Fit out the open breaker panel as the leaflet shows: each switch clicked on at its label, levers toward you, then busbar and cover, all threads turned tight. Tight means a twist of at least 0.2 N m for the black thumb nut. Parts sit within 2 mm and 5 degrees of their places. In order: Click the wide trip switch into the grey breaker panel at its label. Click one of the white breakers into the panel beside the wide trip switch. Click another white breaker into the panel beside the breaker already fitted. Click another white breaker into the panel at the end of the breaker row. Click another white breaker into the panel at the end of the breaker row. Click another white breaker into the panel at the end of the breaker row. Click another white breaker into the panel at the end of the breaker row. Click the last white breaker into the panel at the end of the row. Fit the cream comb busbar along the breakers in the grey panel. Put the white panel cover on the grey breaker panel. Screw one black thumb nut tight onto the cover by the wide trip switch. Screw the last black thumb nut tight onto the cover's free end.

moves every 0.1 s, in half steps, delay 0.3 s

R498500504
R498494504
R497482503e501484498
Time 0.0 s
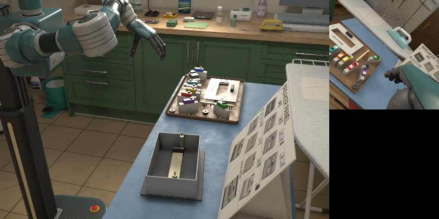C529 R484610548500600500599500486096t515488623i521606624m504606625r487607622l472604602e453567468

R497464503e499466497
R497450503e498454499
R498448504e498456499
R499454502e500460500
R499458502e501460498
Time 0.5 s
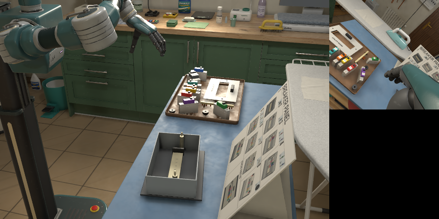C529 R484606548500600501599500486096t515488623i521606624m504606625r487607622l472604602e453564468

R497456501e501456498
R497456503e501454498
R497464503e501460498
R498480504e501474498
Re501492498
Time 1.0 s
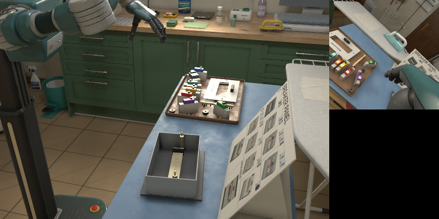C529 R484593548500600500599500486096t515488623i521606624m504606625r487607622l472604602e453552469

hold
hold
hold
hold
B501500504
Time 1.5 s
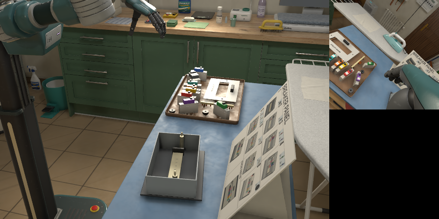C529 R484589548500600501599500486096t515488623i521606624m504606625r487607622l472604602e453546468

B504500513
B508499527
B513499542
R501500503 B517499554
B520500564
B522500571
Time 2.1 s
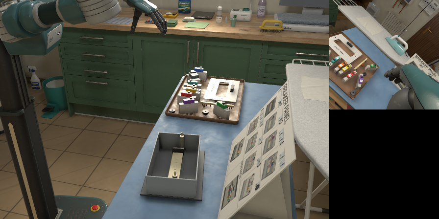C529 R485589551500600501599500489096t515488623i521606624m504606625r487607622l472604602e457546471

B524500577
B525500579
B525500580
B523500577
B522499572
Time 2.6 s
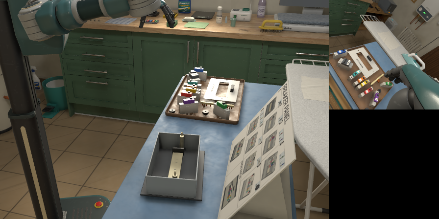C529 R492589580500600501599500515096t515488623i521606624m504606625r487607622l472604602e483546492

B519499564
B517499554
B513500542
B509500529
B504500515
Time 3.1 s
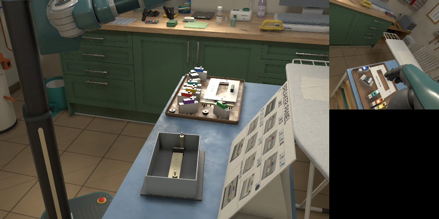C529 R492589608500600500592500540096t515488623i521606624m504606625r487607622l472604602e506546522

hold
hold
hold
hold
hold
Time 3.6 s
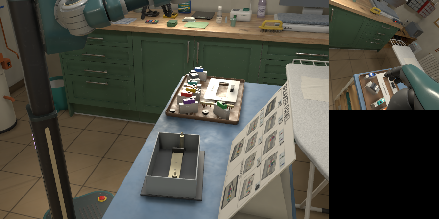C529 R490589616500600500589500546096t515488623i521606624m504606625r487607622l472604602e511546534

hold
hold
hold
hold
Ri499500500m500491500r500498500
Ri497500500m500470494r500475500l501490505
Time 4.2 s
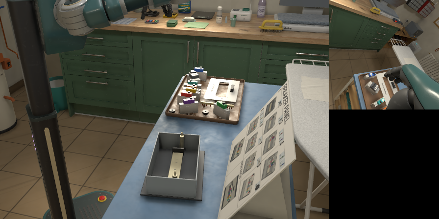C529 R490589616500600500589500546096t515488623i521606624m504606625r487607622l472604602e511546534

Ri495500500m501447474r501445484l504460505
Ri495500500m502448453r502440459l507438484
Rm502469456r503460446l506447457
Rm501490474r502486461l503474455
Rl500497472
Rr500500495l500500493
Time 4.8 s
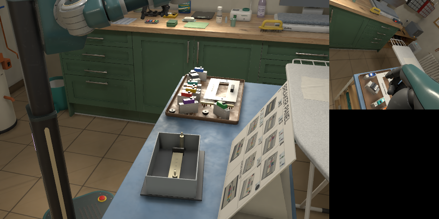C529 R490589616500600500589500546077t515488623i517605624m505554601r488554606l476564607e511546534

Rm500500499l501500498
Rl501500498
hold
hold
hold
hold
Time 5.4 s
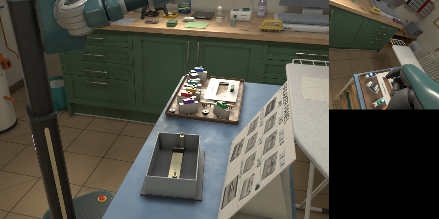C529 R490589616500600501589500546072t515488623i515605624m506544574r490540566l479539561e511546534

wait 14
R504510502500508500500t500503501i500491502
R514522502500518500500t500509502i500486502
R529542504500536500500t500511501i500484501
R544560504498552499500t500512501i500495500e495500526
R557578505498566499500t500510500i500496500e488486536
R565586507499576497500t500505500i500494500l500500499e486490546
R569592507500580500500t500519500i501476498m500500497r500501498l500500498e487508555
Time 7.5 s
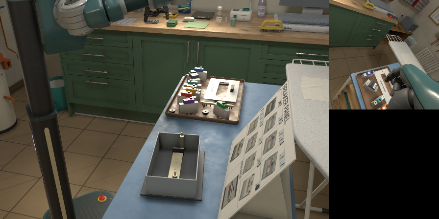C529 R493593617500600501594500534058t515495625i515592626m506544574r490540566l479539560e511548536

R571592507500582500500t500502500i500500499m501500500r500501500l500500499e490532557
R572590505501580498500i500507500m500500501
R568592504499580497500r500500501l500500501
R567592506498580499500
R567590508500578500500
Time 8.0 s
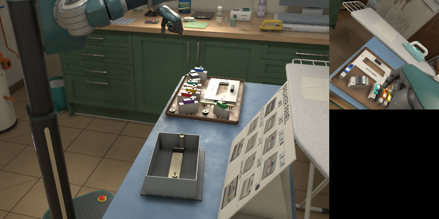C529 R511615618499600500595501470032t515513625i516575625m506544573r490540565l479539559e508549548

R560588507501572498500
R553582504501562498500e469586550
R538568504501544498500e469580541
R524554500501528498500e473564532
R509536500e482544516
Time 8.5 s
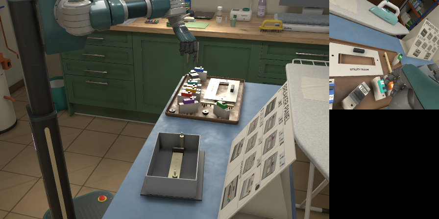C529 R528639619499600500554500416046t515506625i515588625m506544575r490540566l479539560e505568562

R500522500501504498500e489528510
hold
R498502499
hold
hold
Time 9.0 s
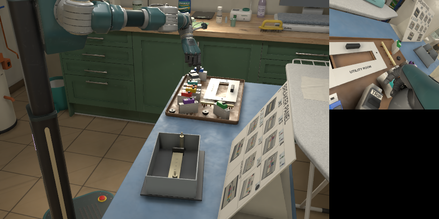C529 R534652620500600500533500406046t515506625i515588625m506544575r490540566l479539560e499583568

hold
hold
R496496500
R494496499
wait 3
R498506499t500503500i500495500
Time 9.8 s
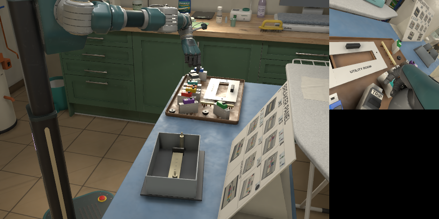C529 R534652620500600500533500406046t515506625i515588625m506544575r490540566l479539560e500583568

R499516497
R499526497i500495500
R499532497t500502500i500495500
R498528499t500503500i500495500
R498522499i500495500
Rt500503500i500495500
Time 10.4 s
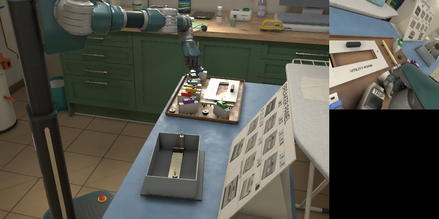C529 R534655619500600500533500406041t515508625i515584625m506544575r490540566l479539560e499584569

Rt500503500i500495500
R496498500t500503500i500495500
Rt500504500i500495500
Rt500504500i500495500
Rt500505500i499500500
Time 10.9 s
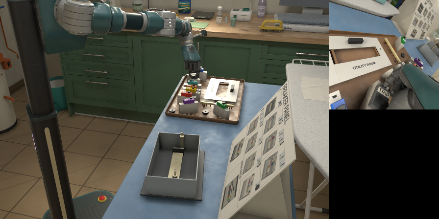C529 R535660619500600500533500406033t515512625i515576626m506544575r490540566l479539560e498587570

Rt500500499i500499500
Rt500507499i500493499m500500499r500500499l500500499
Rt500512498i501485497m500500497r500500497l501500497
Rt501518497i502481495
Rm500500497r500500497
Rt501519497i502482496m500500497r500500497l501500497
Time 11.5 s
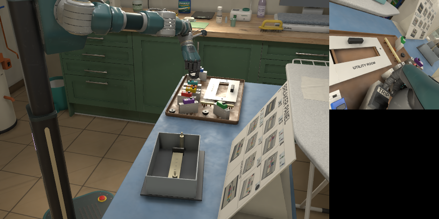C529 R535660619500600500533500406027t515516624i515572626m506544574r490540565l479539559e498587570

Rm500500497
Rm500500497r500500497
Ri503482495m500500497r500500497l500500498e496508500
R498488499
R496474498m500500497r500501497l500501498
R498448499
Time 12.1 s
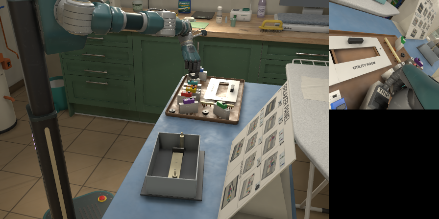C529 R535660619500600500533500406026t515517624i515571626m506544569r490540561l480539555e498587570

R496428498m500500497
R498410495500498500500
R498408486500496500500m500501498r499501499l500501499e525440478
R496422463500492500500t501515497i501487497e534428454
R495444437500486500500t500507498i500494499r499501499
